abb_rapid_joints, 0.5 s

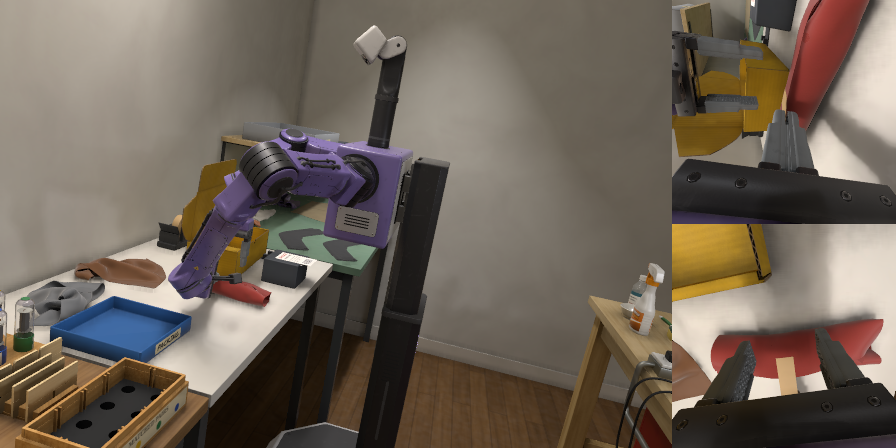R joints 96 -10 71 82 -56 -84 20, 381 149 88, 0 0 -100, -100 -6 0, 66. L joints 120 69 5 105 39 -63 -44, 382 252 66, 16 -94 -29, -2 29 -96, 2. Torso joints 765. Base. Camera -161 1491 554, 19 -96 -22, -96 -23 17
T_ROB_R: MoveAbsJ [96.4,-9.9,70.7,82.3,-56.1,-83.9,20.3], vmax, fine, tool0;
T_ROB_R: g_MoveTo 66.0;
T_ROB_L: MoveAbsJ [119.9,68.7,5.4,105.5,39.1,-63.3,-44.1], vmax, fine, tool0;
T_ROB_L: g_MoveTo 1.5;
Set_torso [765.3];
Set_base [0.0,0.0,0.0];

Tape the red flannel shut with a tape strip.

T_ROB_L: MoveAbsJ [121.8,69.6,3.4,104.0,38.4,-65.7,-42.3], vmax, fine, tool0;
T_ROB_L: g_MoveTo 2.7;
